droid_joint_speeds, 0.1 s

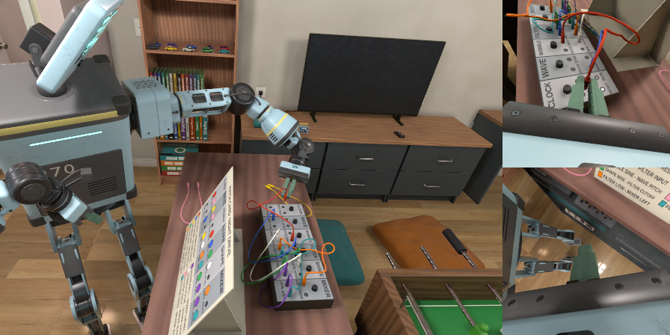R joints 99 31 -78 131 -86 69 -9, 288 9 185, -16 50 -85, 95 30 0, 0. L joints 18 93 -39 63 1 75 60, 371 608 97, 51 -73 -45, -82 -58 0, 9. Torso joints 470. Base. Camera 1005 -9 781, -68 48 -55, 54 84 7

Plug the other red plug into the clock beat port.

[0.00, -0.01, 0.00, -0.01, 0.00, 0.00, 0.00, 1.00, 0.03, -0.17, 0.06, -0.13, -0.08, 0.05, 0.04, 1.00, 0.000, 0.000, 0.000, 0.00]
